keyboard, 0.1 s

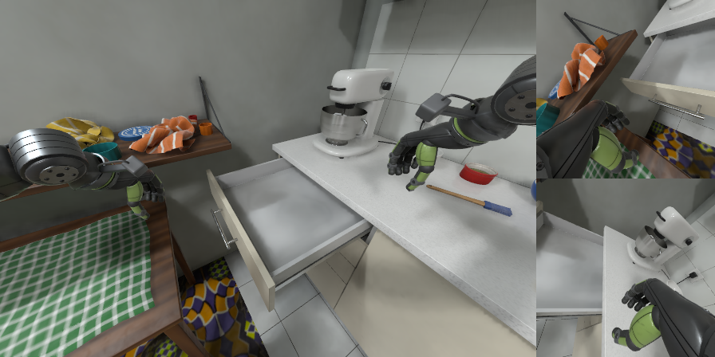R 303 230 331, 0 100 -1, 1 1 100, 45, tips 15 17 124, 21 77 125, 4 77 125, -12 77 122, -27 79 110. L -298 320 335, 0 100 -1, -2 -1 -100, 46, tips 15 -16 124, 21 -77 126, 4 -76 125, -12 -77 122, -28 -80 109. Base. Head 0 35. Camera 1318, 0 58 82, 100 0 0

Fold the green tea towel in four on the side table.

B -11 25 1.7
